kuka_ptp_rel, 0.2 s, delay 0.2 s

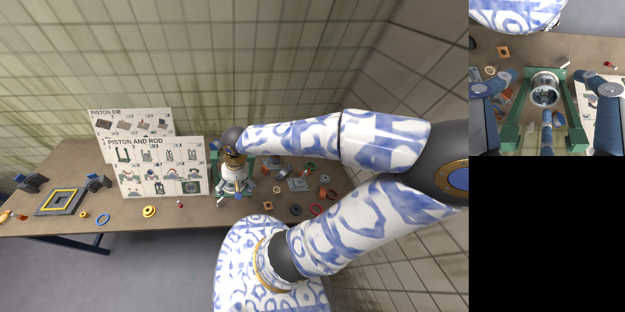R joints 84 24 124 136 -27 57 -6, 307 121 225, 8 1 -100, 47 88 4, 95, tips 0 -59 147, 48 28 147, -45 26 147. Torso joints 572. Base. Camera 16 144 751, 63 -5 -77, -8 -100 0

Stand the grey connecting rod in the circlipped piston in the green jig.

PTP_REL {A1 -0.19, A2 1.91, A3 0.63, A4 -3.68, A5 -0.67, A6 5.05, A7 -2.70}
GRIP(65.8)
SET_thumb({thumb_x 0.0, thumb_y 4.2, thumb_z 0.0})
SET_index({index_x -5.7, index_y -3.6, index_z 0.0})
SET_middle({middle_x 4.8, middle_y -3.2, middle_z 0.2})
